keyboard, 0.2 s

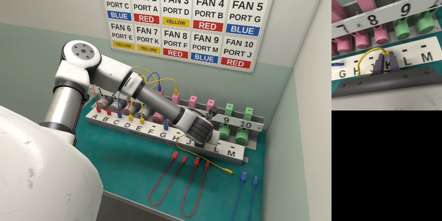R 138 626 574, 23 78 59, 93 1 -37, 16. Base. Camera 691, -1 65 76, 100 1 0

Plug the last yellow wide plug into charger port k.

> a1 f4 w1 x16
